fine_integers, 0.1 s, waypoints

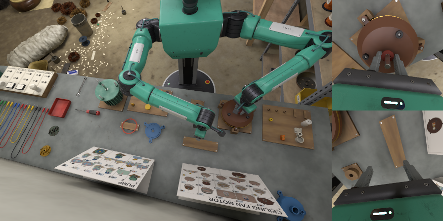R 632 46 934, 0 0 -100, 93 -36 0, 80. L 494 278 887, 0 1 -100, -83 -56 0, 33. Base. Camera 864 -38 1810, -38 -11 -92, -2 99 -12
63197,4601,93409,-25901,-17757,-50,8013,49377,27800,88684,-27652,14778,102,3270,0,0,0

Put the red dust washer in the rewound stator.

63182,4579,93418,-25900,-17755,-52,8013,49307,27794,88258,-27665,14825,4,19,16,7,-3
